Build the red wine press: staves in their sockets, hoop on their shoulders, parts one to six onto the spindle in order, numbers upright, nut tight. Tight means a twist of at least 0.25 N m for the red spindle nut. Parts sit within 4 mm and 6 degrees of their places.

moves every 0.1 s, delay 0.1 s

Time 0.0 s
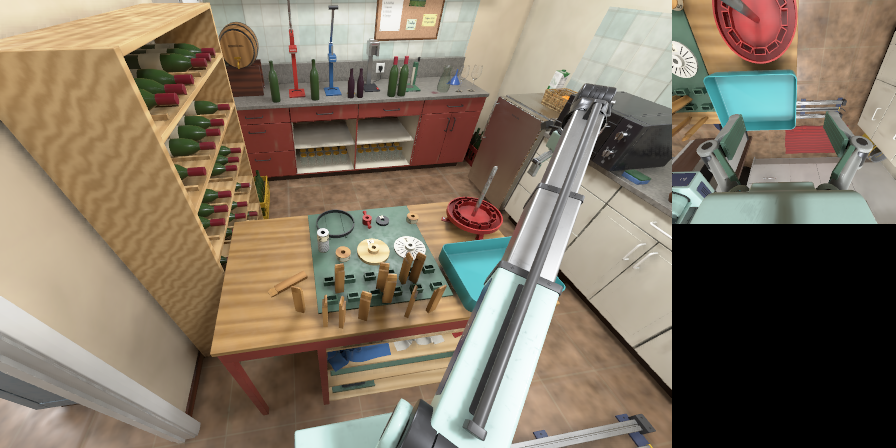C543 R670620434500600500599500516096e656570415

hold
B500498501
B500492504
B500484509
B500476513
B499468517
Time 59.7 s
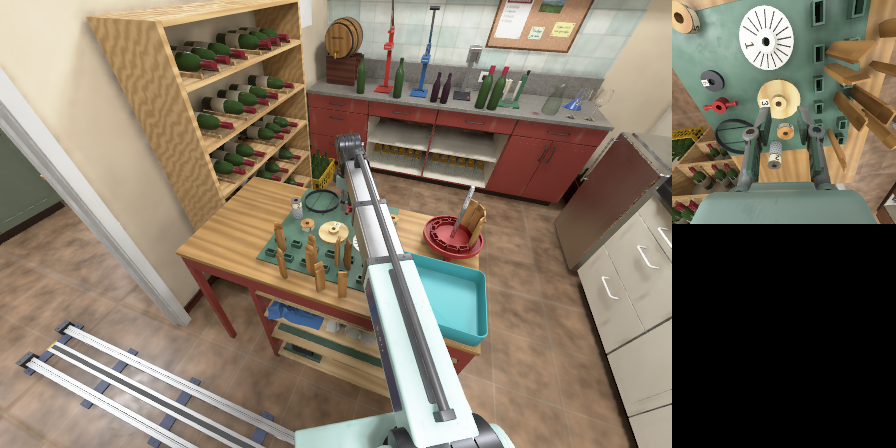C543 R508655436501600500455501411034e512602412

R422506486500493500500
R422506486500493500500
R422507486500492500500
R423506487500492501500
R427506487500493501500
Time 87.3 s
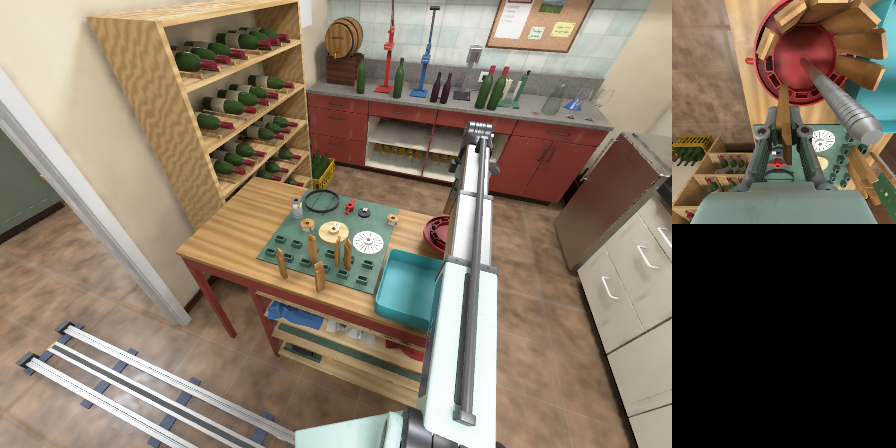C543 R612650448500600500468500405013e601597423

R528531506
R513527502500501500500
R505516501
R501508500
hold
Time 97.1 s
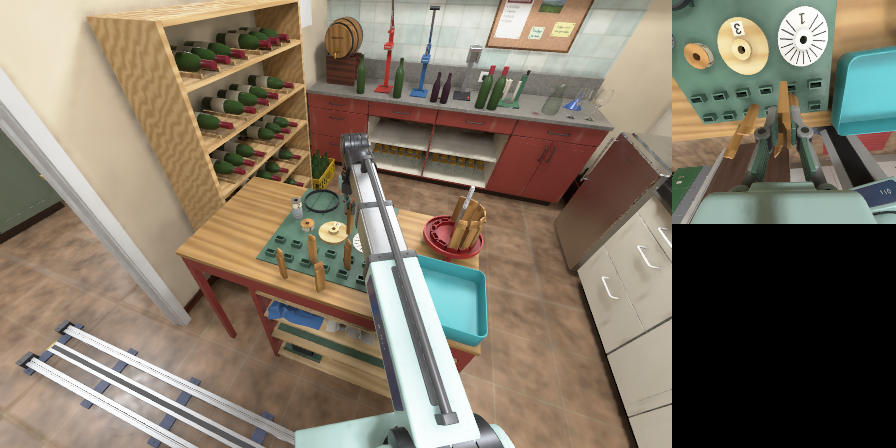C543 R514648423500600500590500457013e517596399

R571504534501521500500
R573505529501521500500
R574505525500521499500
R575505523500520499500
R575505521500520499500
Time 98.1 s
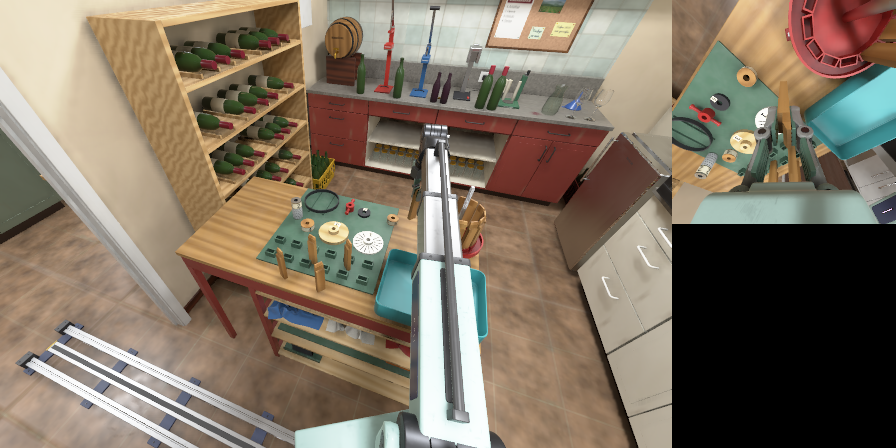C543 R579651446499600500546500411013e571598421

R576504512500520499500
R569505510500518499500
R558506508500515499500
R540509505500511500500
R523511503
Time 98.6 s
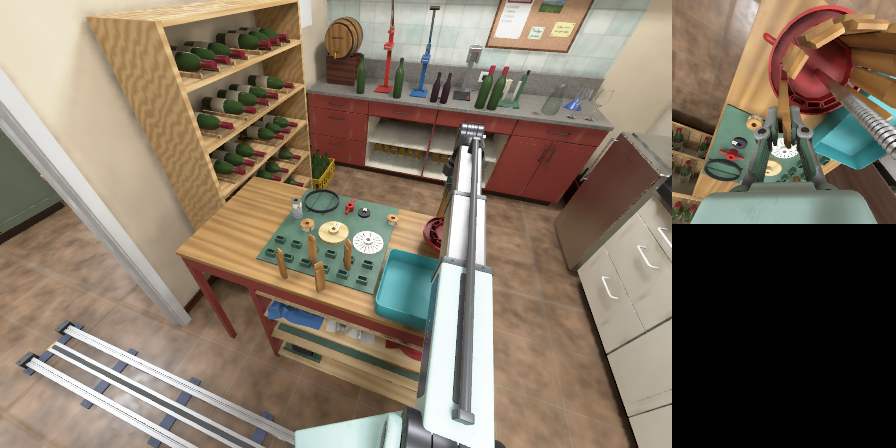C543 R606653450500600500523500403013e598600427

R510509501500503500500
hold
hold
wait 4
R500504501
R500507501
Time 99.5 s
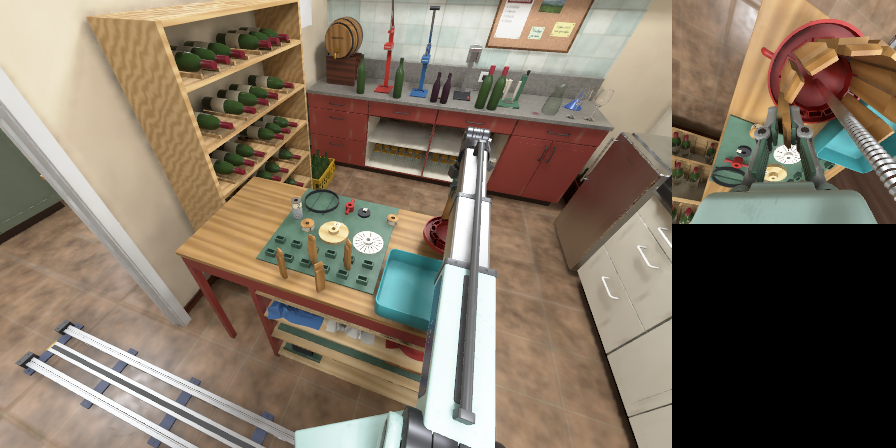C543 R612656451500600500517500402013e603602428

R501512501500499500500
R500516500
R500517500
R500515500501500500500
R500511500
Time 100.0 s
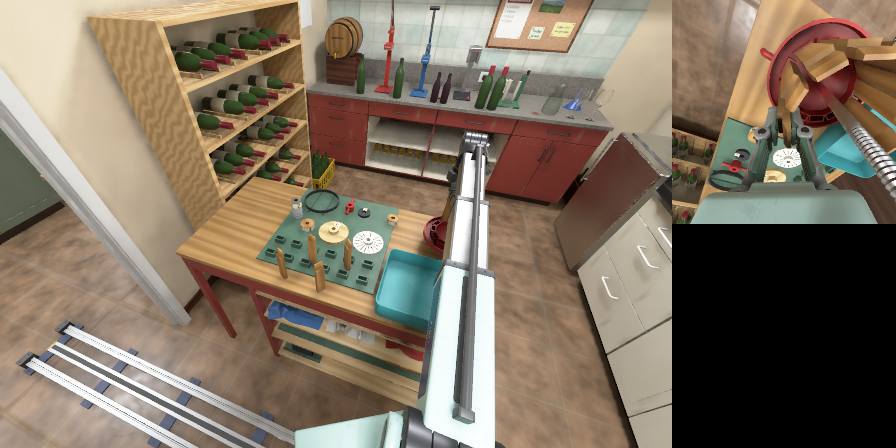C543 R612661451500600500518500402013e603607428

R500508500
hold
hold
R500502501500500500517
hold
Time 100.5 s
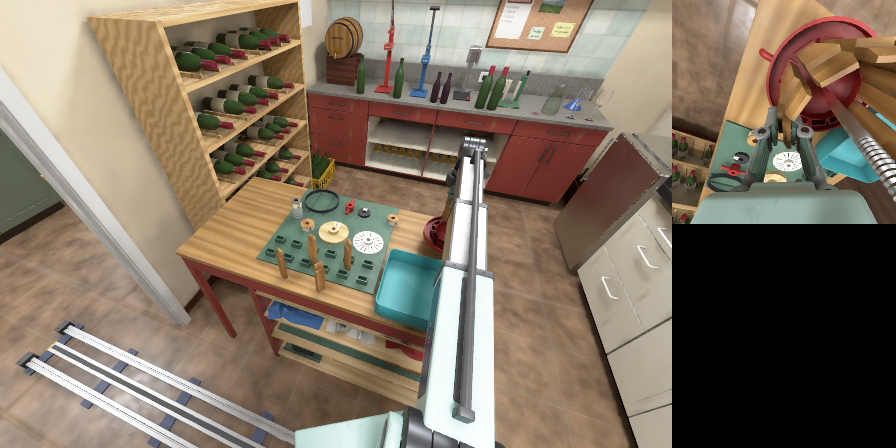C543 R612664451500600500518500402013e603609428

hold
hold
R500499499
R500492500
R500482500
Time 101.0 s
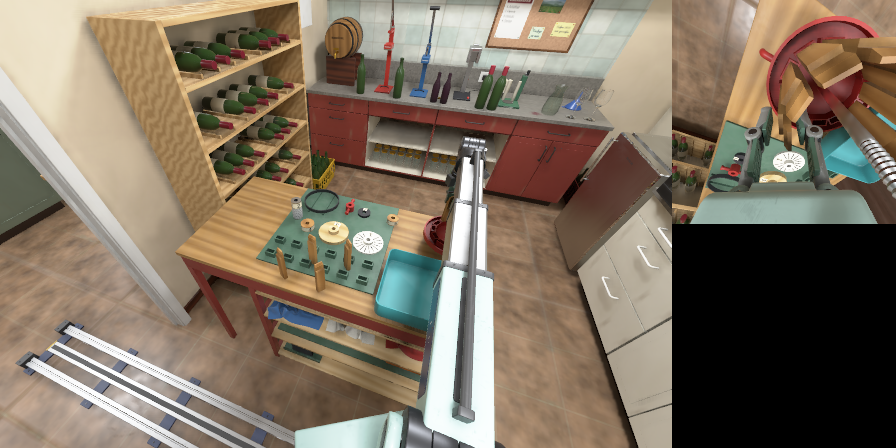C543 R612664451500600500518500402030e603610428

R500466500
R498456499500499500500
R489458494500494500500
R476470489500488500500
R458485480500479500500
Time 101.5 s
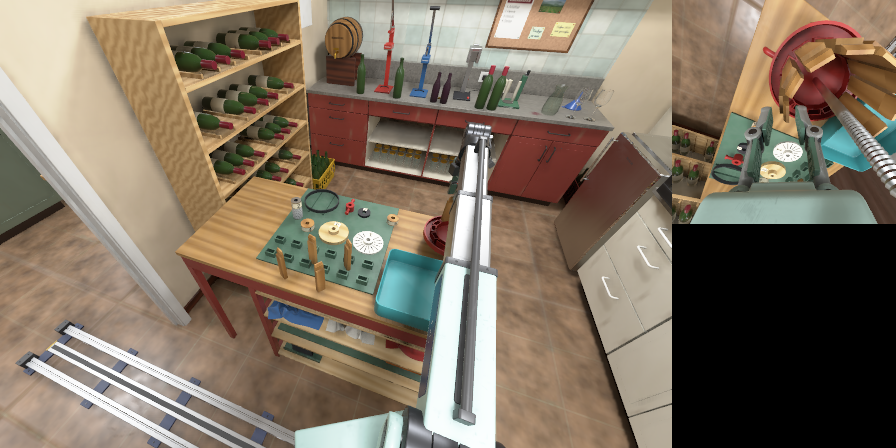C543 R611651451500600500520500402030e602598428

R443495473500471500504
R432500467500465500500
R427503465500462500500
R425504465499461500500
R425504465499461500500
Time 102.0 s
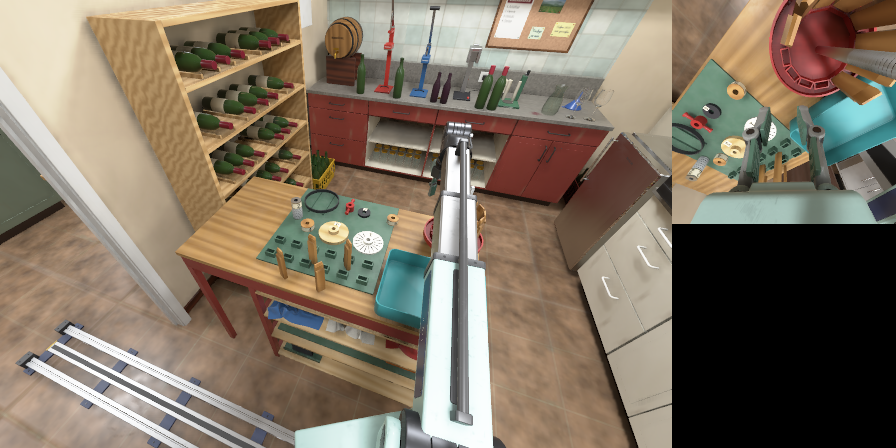C543 R591648441500600501553501415034e581595416

R425503464499461500500
R425503464500461501500
R425503464500461501500
R425503465500461501500
R424503465500461500500
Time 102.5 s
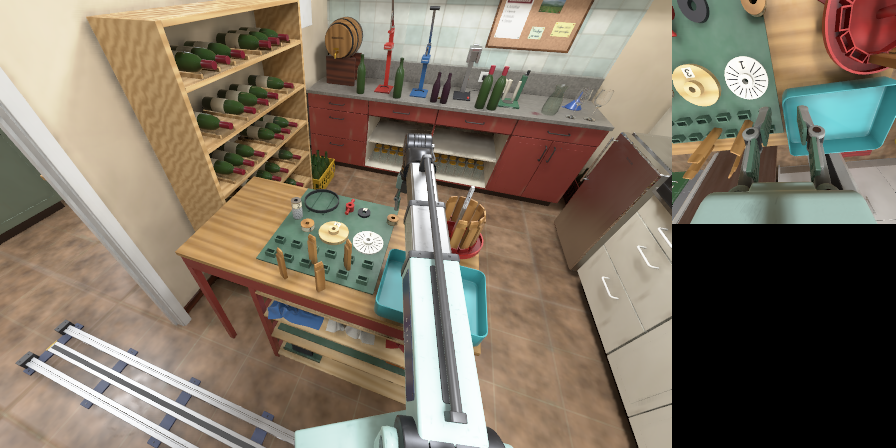C543 R556649425500600500593500463034e553597400

R425503465500461500500
R425505464499461500500
R429508466499463501500
R440519471499469501500
R454530478500476501500
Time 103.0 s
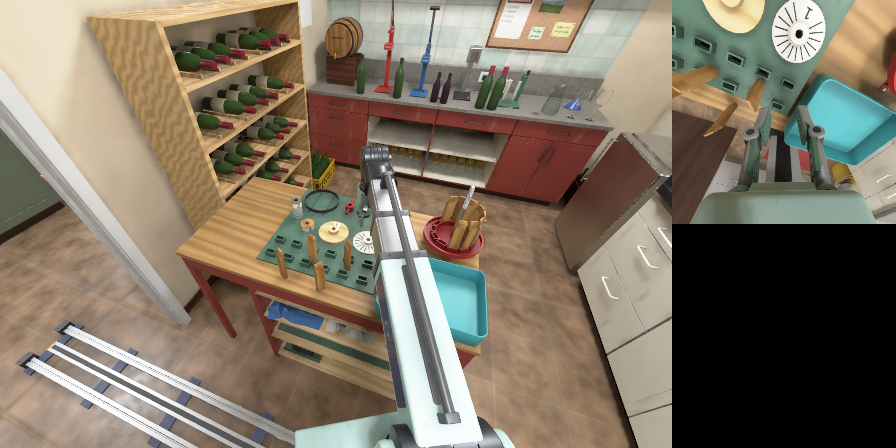C543 R524651410500600500598500519034e526599385

R472533487500485501500
R486529494
R495518498
hold
R500502500500500500500
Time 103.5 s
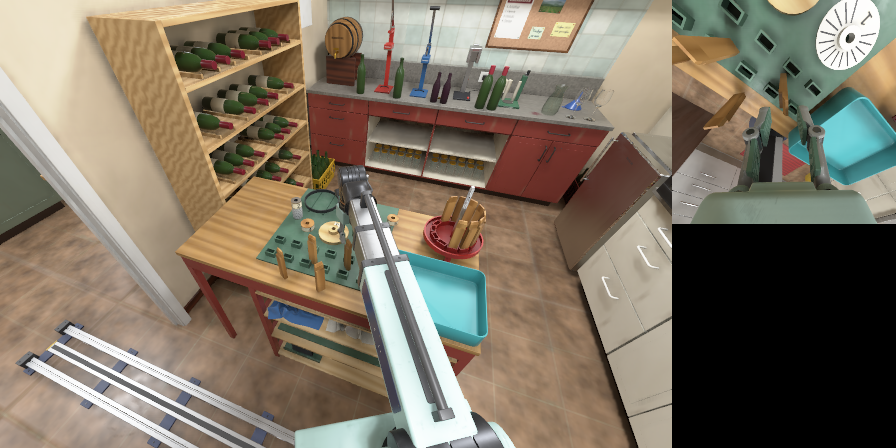C543 R512663404500600500591500541034e517609379

hold
hold
R500500500
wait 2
R500508500
R500518500500501500500
R500532501
R500540501
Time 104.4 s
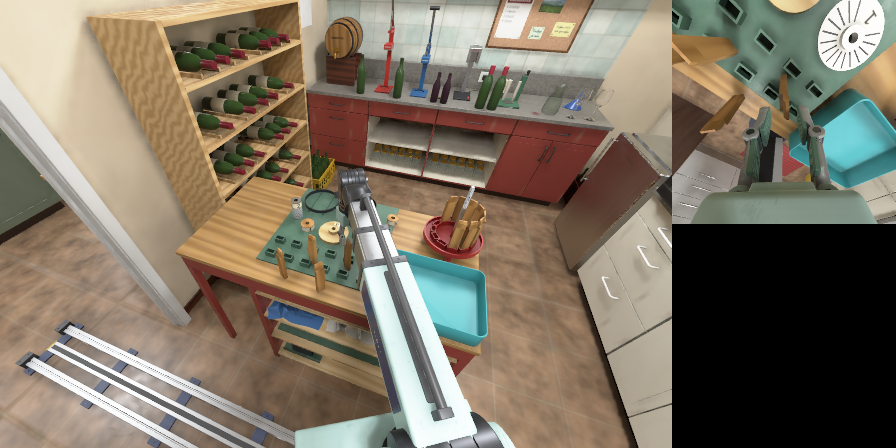C543 R512665404500600500591500541034e516611379

R500538501
R500531500
R500520499
R500513500
hold
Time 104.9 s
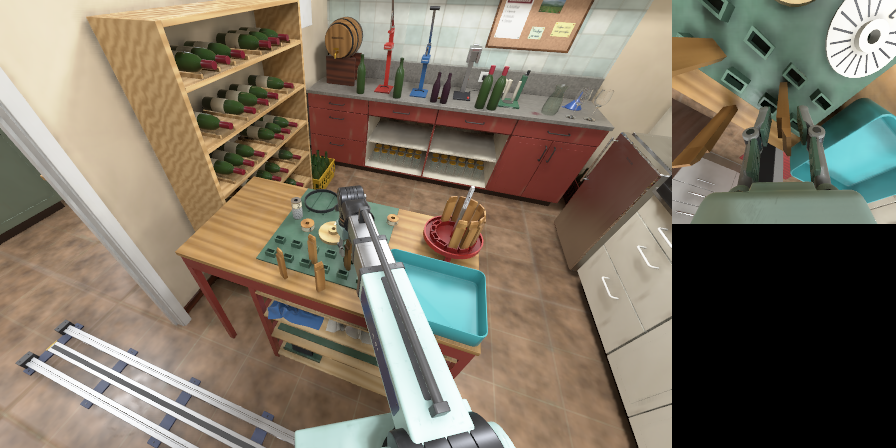C543 R512680404500600500592500540034e516623379

R500503500
hold
R500500500500500500466
hold
hold
hold
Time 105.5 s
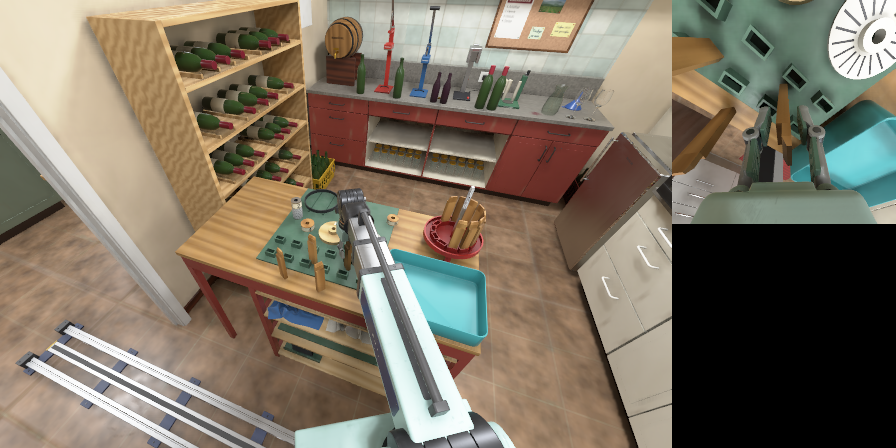C543 R512681404500600500592500540033e516625379

hold
hold
hold
hold
R500492500
R500482500
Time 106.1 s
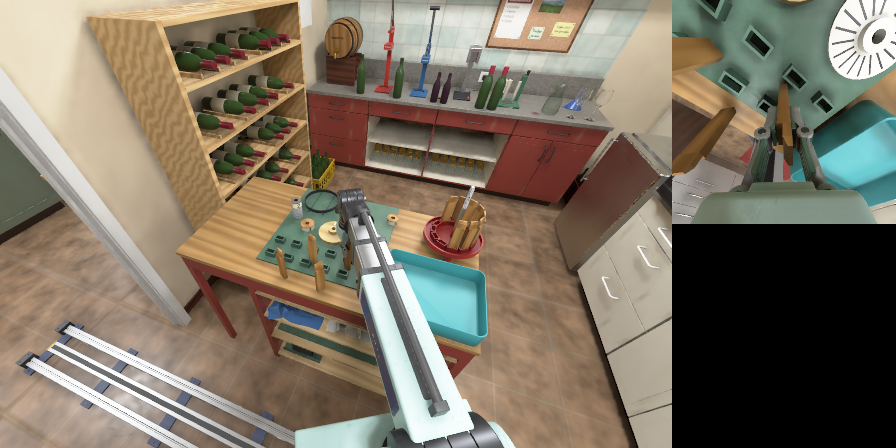C543 R512681404500600500592500540013e517625379

R502463500500501500500
R506449502500503500500
R519442509500508500500
R533446516500514500500
R551460524500521500500
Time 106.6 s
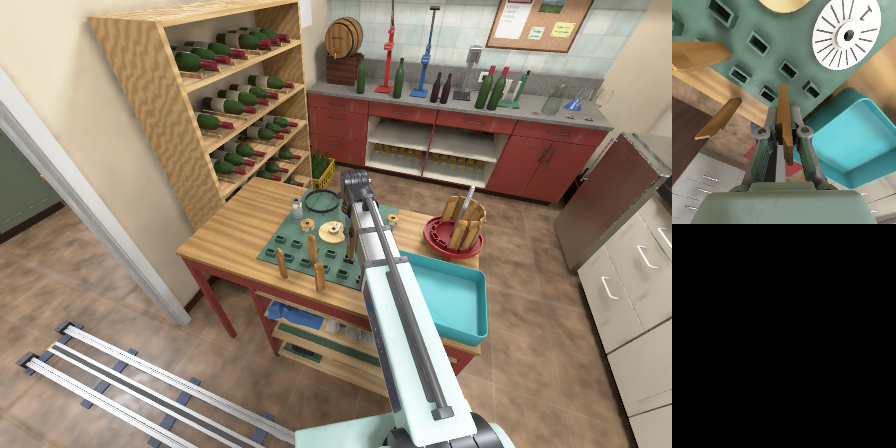C543 R514666405500600500593500537013e518612380

R564475530500525500500
R572488534500528500500
R574494535500530499500
R575496535500530499500
R575496534500530499500
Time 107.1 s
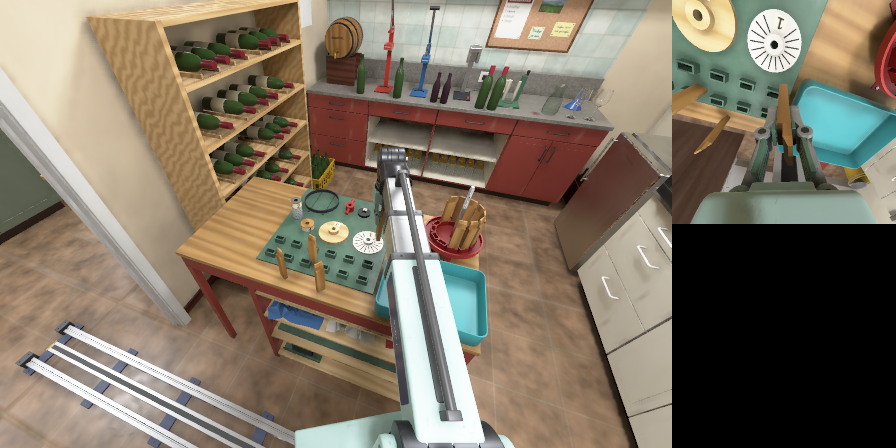C543 R542655418499600500600501498013e540602392

R575496535500530500500
R574497535500530500500
R574497535500530499500
R574497535500530499500
R574496534500530499500
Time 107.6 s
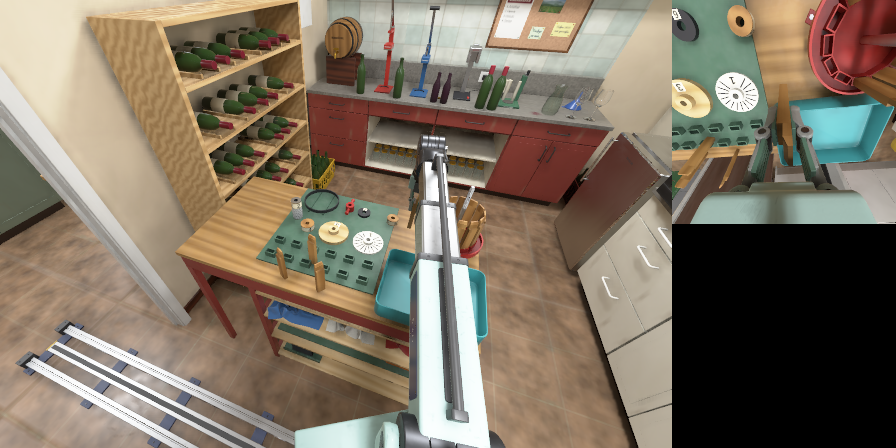C543 R571653432499600500591501459013e567601408

R572498533501529500500
R562507529501525500500
R548517523500519499500
R530523514500512499500
R516522507
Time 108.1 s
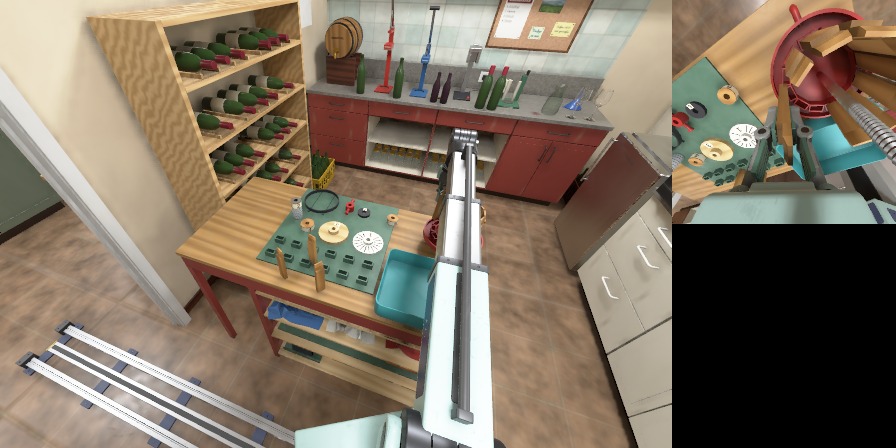C543 R600656446500600500567500426013e592601422

R506515502
hold
hold
hold
hold
hold
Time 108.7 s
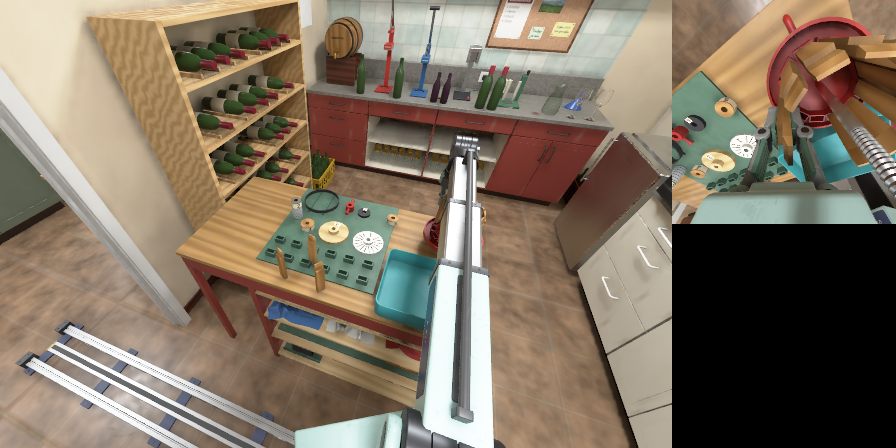C543 R603661447500600500564500424013e595607423

hold
R500503500
R500507500
R500512500
R500515500
R500516500
R500515500
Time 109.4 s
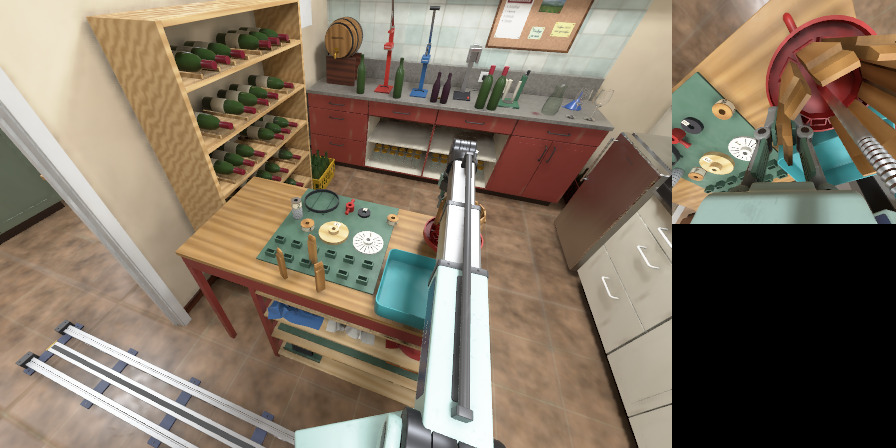C543 R603665447500600500565500424013e595609423

R500512500
R500508500
hold
hold
R500502500500500500517
hold
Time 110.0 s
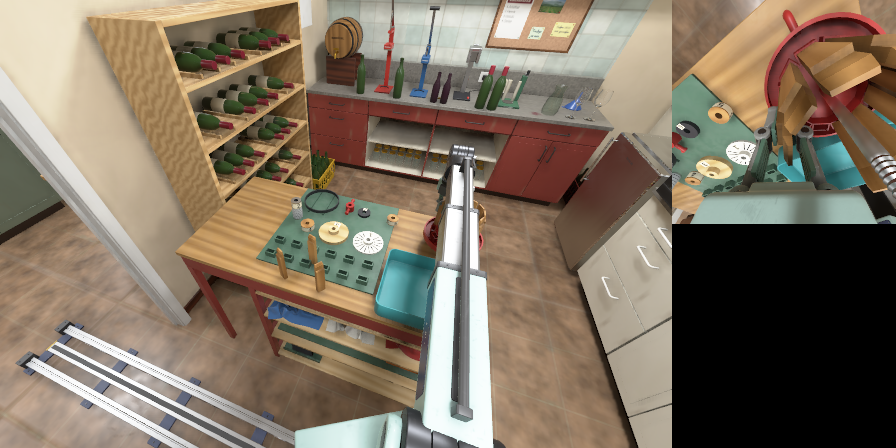C543 R603669447500600500565500424013e595614423

hold
hold
hold
R500499500
R500498500
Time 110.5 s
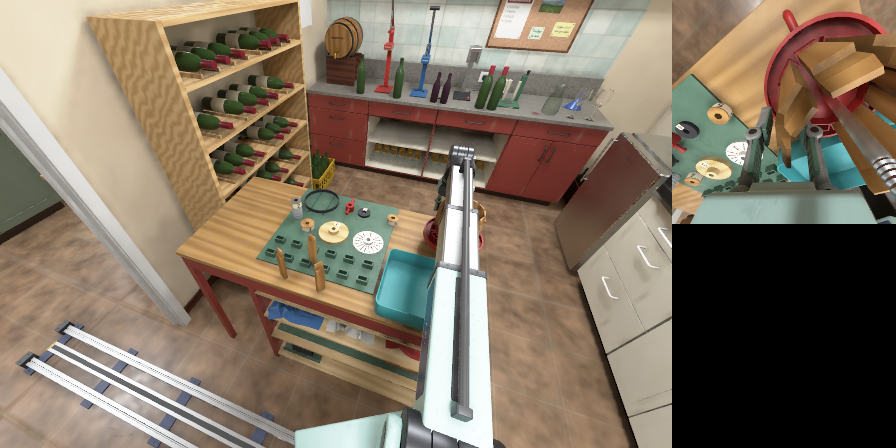C543 R603669447500600500565500424030e595614423

R500492500
R500482500
R499464500
R497450499
R487447497500497500500
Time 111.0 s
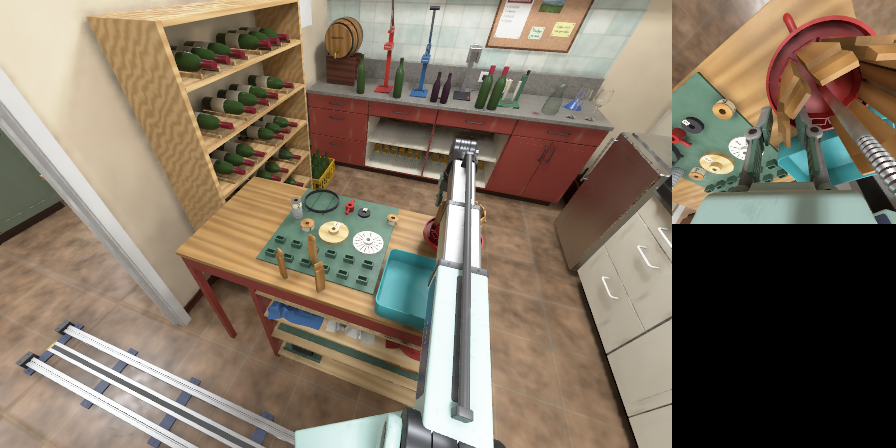C543 R603664447500600500565500424030e595609423

R475454494500493500500
R455472489500487500500
R439490484500482500504
R427502481500478500500
R423508479499477500500
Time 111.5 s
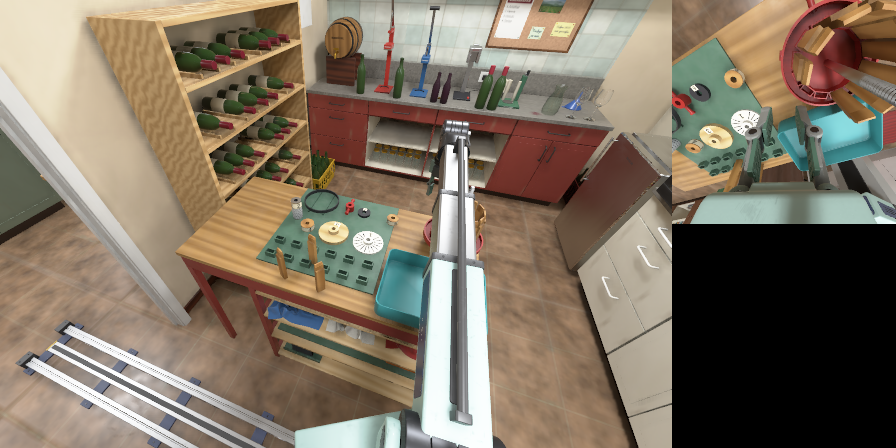C543 R587647443500600501576500435030e583595420

R422509479499477500500
R421509479499477500500
R421509479500477501500
R421509478500477501500
R422509478500477501500
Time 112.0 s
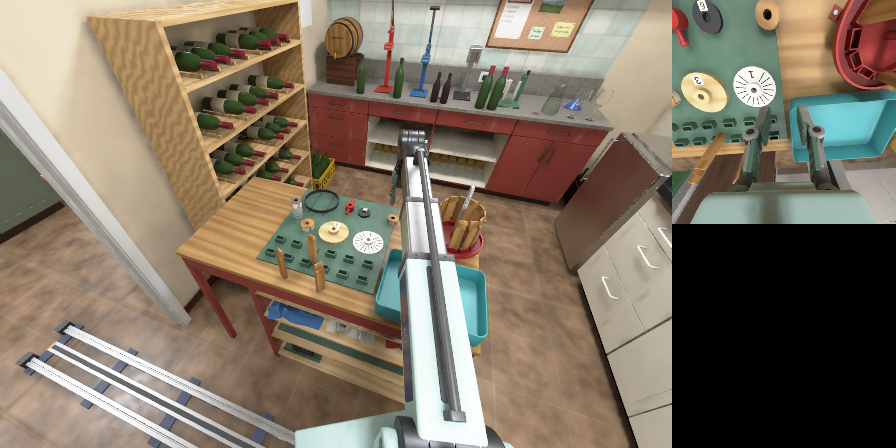C543 R554651434500600500593500464034e554598410

R422509478500476500500
R422509478500476500500
R421509477500476501500
R422509477500477501500
R422509476500477501500
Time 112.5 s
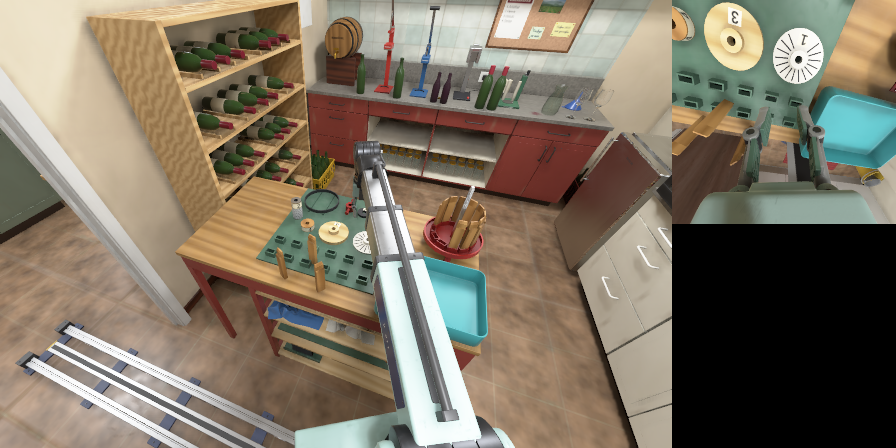C543 R524655425501600500600499495034e526602401

R422509476500477501500
R422509475500477500500
R422509474499477500500
R423509473499477500500
R424509472499477501500
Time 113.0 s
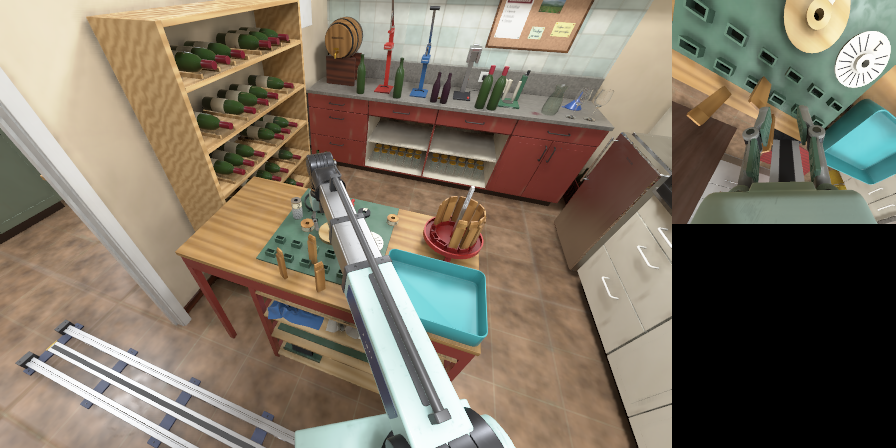C543 R487659414501600500595499532034e497605391

R425509470500477501500
R431509468500478501500
R439508467500480501500
R458506471500485501500
R475504476500489501500
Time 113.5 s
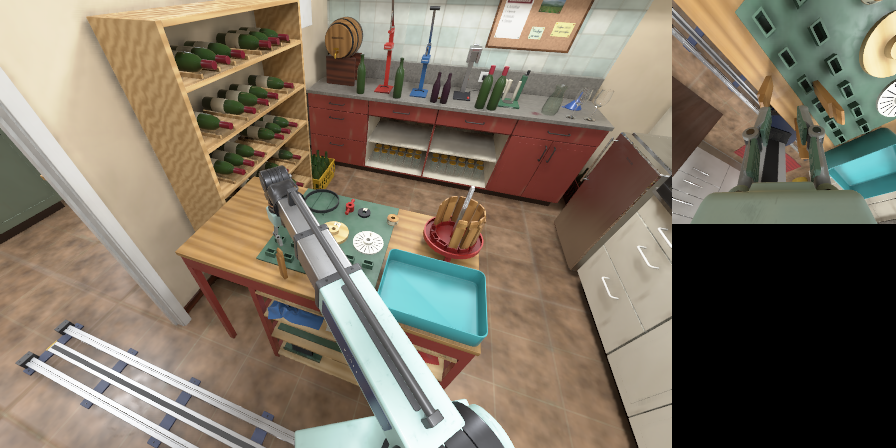C543 R458663400500600500580500560034e472608380

R490502485
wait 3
R500500500
hold
hold
R500506500
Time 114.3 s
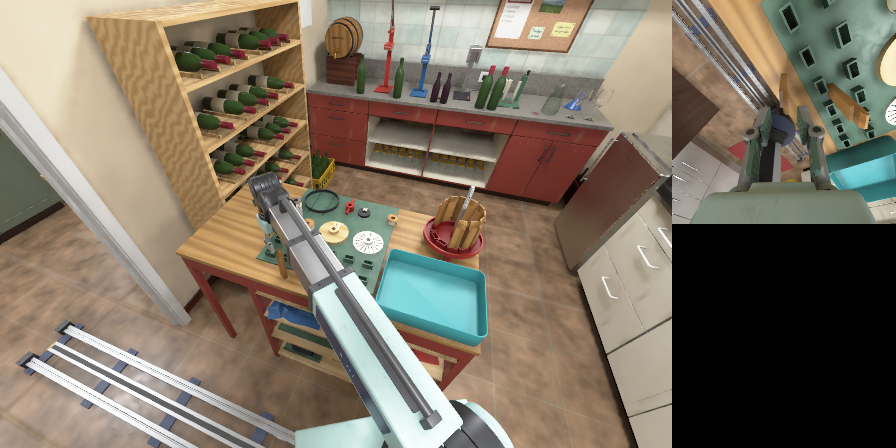C543 R454663395499600500576500565034e467609374

R500513500
R500526500
R500535500500501500500
R499539500
R500536500
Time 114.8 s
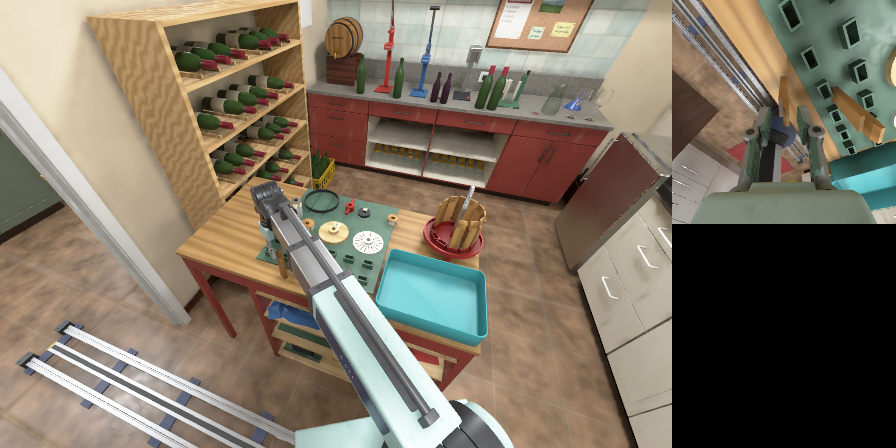C543 R454672395500600500576500565034e467615374

R500528500
R500520500
R500514500
R500509500
hold
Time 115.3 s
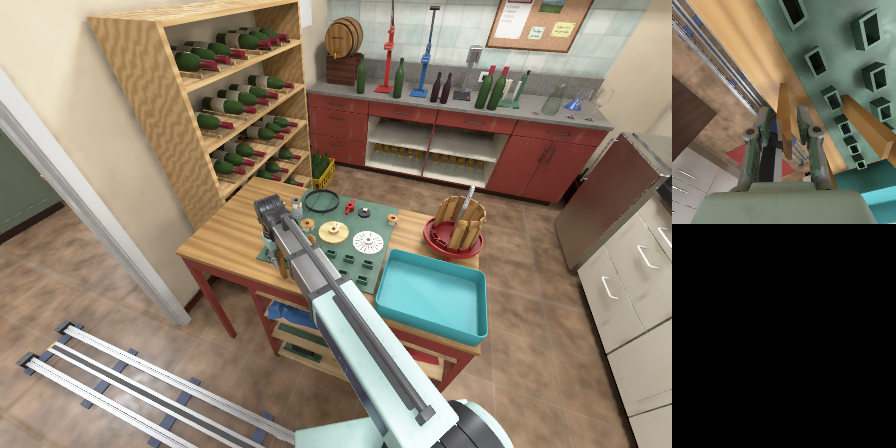C543 R454683395499600500576500565034e467625374

hold
hold
R500500500500500500466
hold
hold
hold
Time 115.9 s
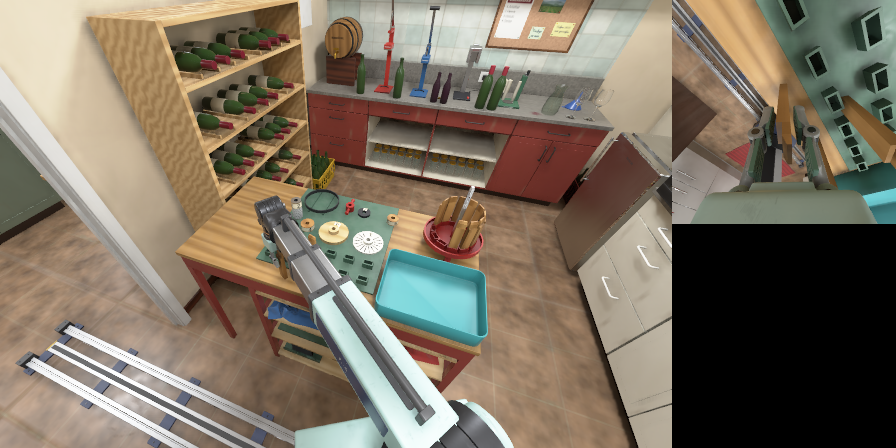C543 R454683396499600500576500565025e467626374

hold
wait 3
R500493500
R500484500
R501466499
R504451499500501500500
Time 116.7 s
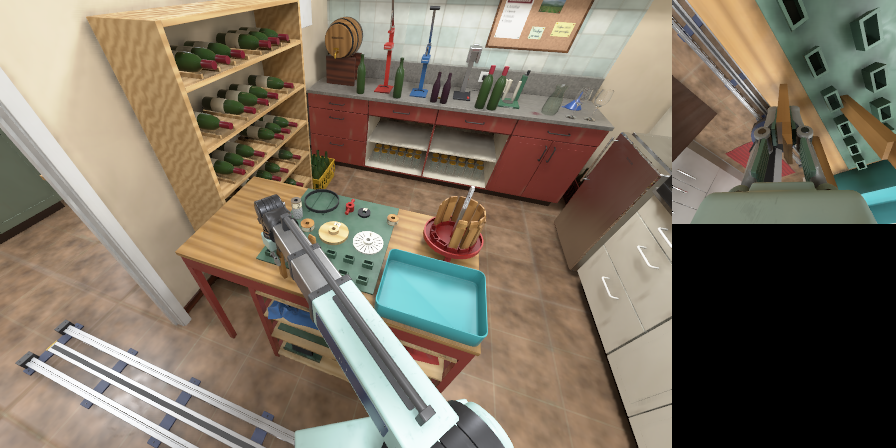C543 R454681395499600500576500565013e467625374

R515441498500503500500
R529441499500506500500
R548454501500510500500
R563469505500513500500
R573485510499515499500
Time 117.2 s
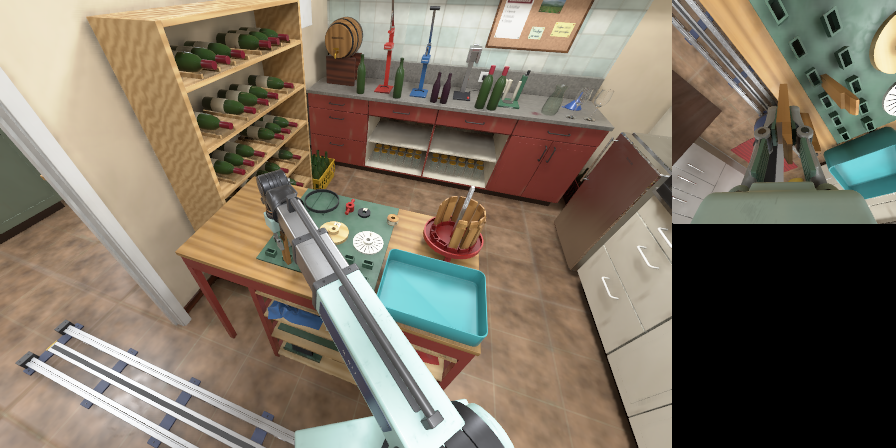C543 R462660395499600500580500560013e474606374

R577494514499515499500
R577499518500515499500
R577501519500516499500
R576502521500516499500
R576502522500516499500
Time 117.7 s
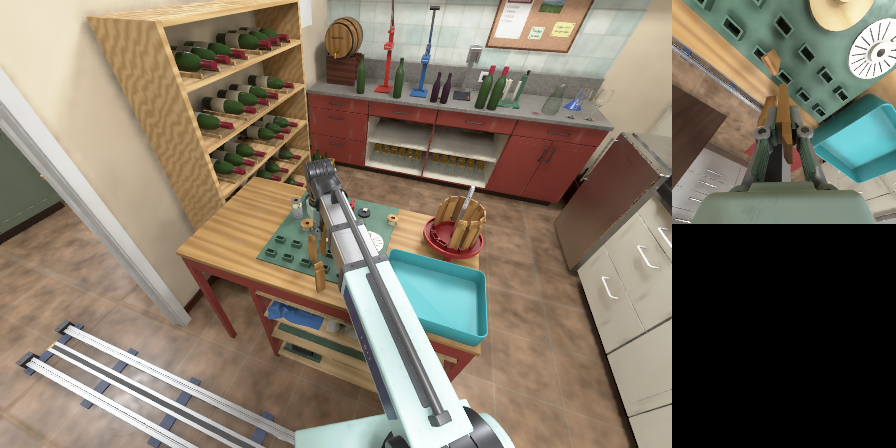C543 R493656401499600500591501541013e501603378

R575501524500516500500
R575501524501516500500
R575501525501516499500
R575501526500516499500
R575501527500516499500
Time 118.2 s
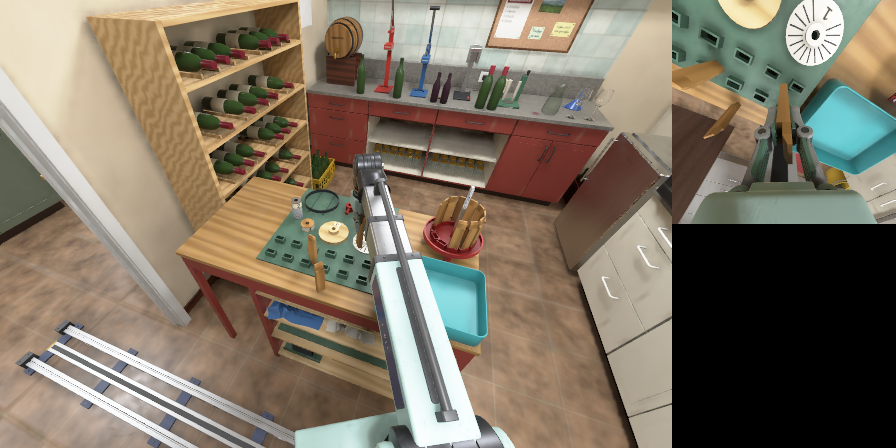C543 R525656411499600500598501519013e528604387

R574501527500516499500
R574501527500516499500
R573501528500516499500
R574501528500515500500
R574501529500515500500
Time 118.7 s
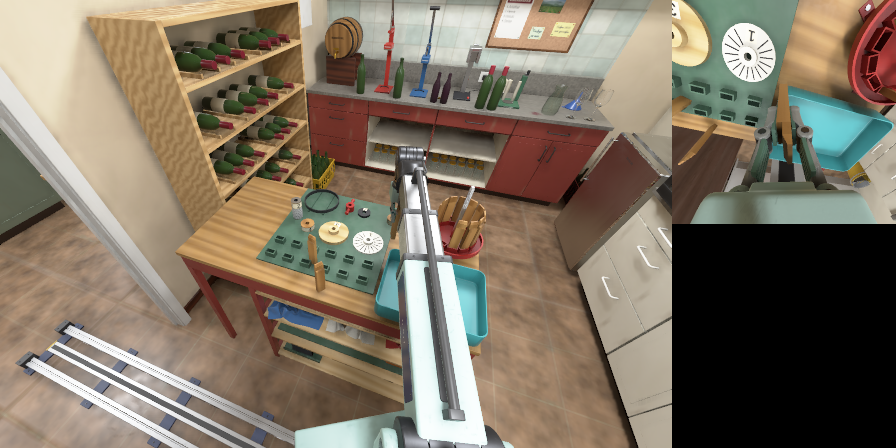C543 R557657423500600500600500495013e554604399

R573501528500516500500
R571501528500516499500
R565502526501514499500
R555503522501512499500
R538507515500508499500
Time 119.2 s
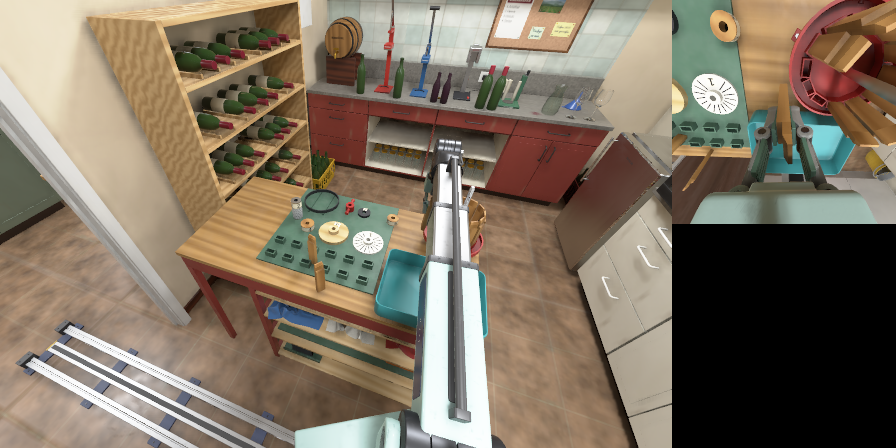C543 R587657435499600500596501473013e581604411

R522510509500505499500
R509509504
hold
hold
hold
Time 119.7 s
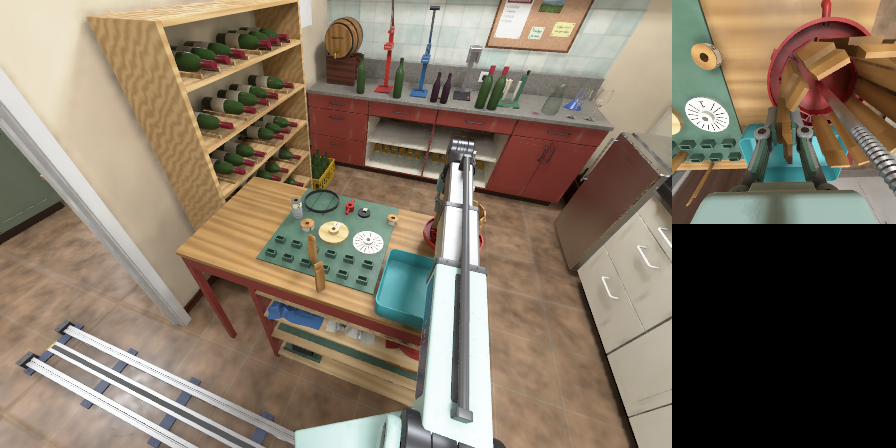C543 R597661439500600500594500465013e590607416

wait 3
R500503500
R500507500500499500500
R500512500
R500515500
R500516500
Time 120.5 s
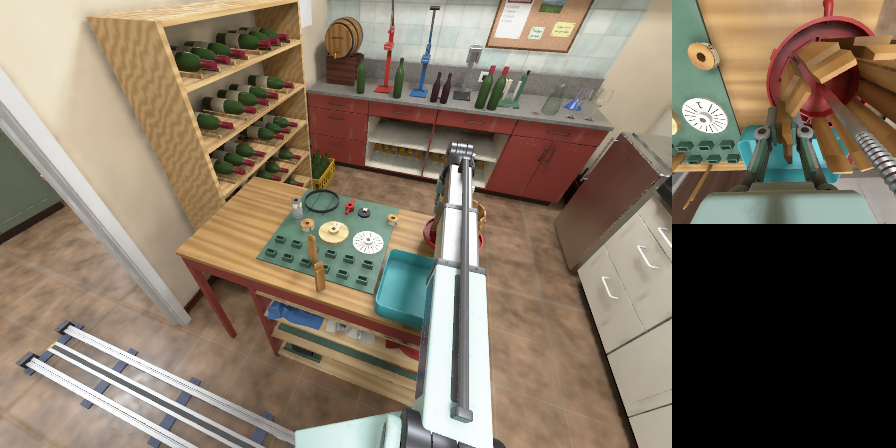C543 R597663439500600500594500466013e590608415

R500515500
R500511500
R500508500
hold
hold
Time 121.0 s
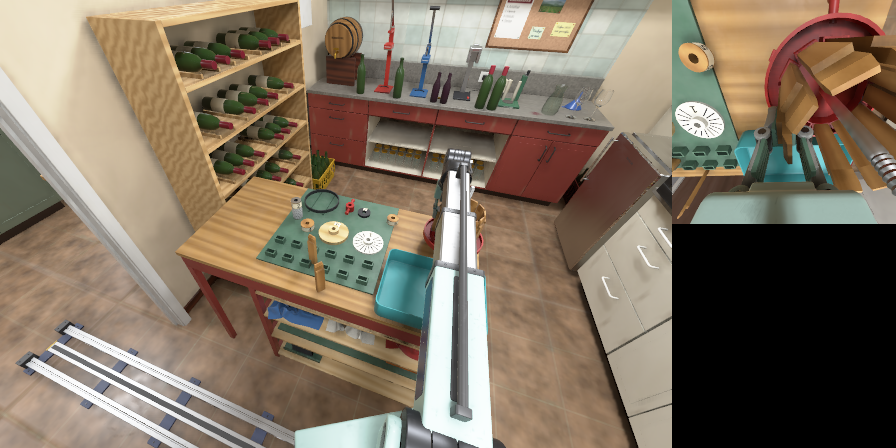C543 R597668439500600500594500466013e590613415

R500502500500500501517
hold
hold
hold
R500498500
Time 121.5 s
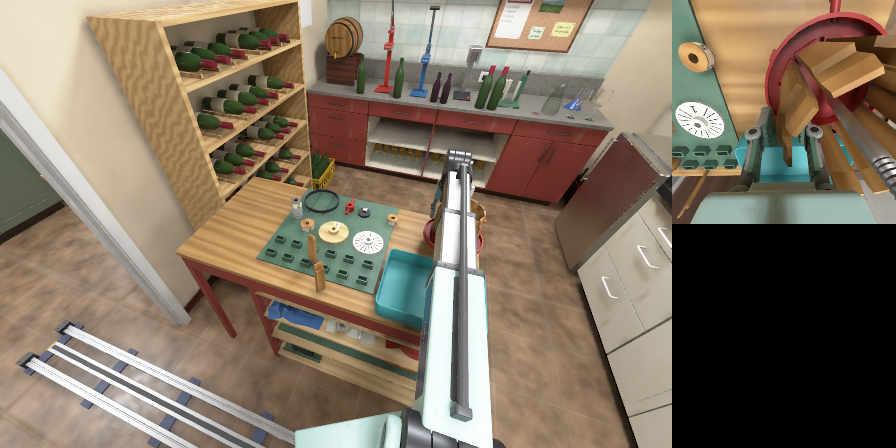C543 R597669439499600500594501466030e590614415

R500492500
R500483500
R500467500
R498453499
R490448496500501500500
